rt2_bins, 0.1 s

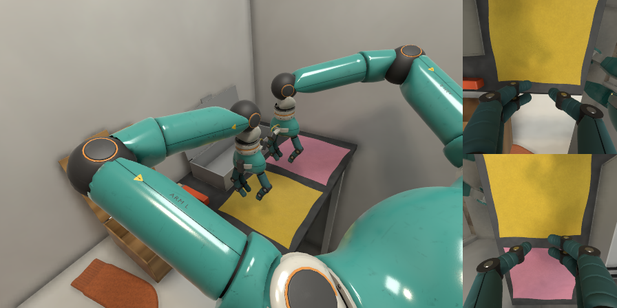R 505 -43 921, -1 -1 -100, 88 47 -1, 25, tips 0 -22 145, 12 21 147, -12 21 147. L 417 125 918, -1 0 -100, -88 -47 1, 26, tips 0 22 145, 12 -21 147, -12 -21 147. Base. Camera -17 327 1392, 77 -28 -57, -41 -91 -11

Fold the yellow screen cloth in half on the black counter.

0 132 128 112 124 132 128 203 128 128 128 128 128 128 128 128 128 131 129 112 127 134 128 202 128 128 128 128 128 128 128 128 128 128 128 128
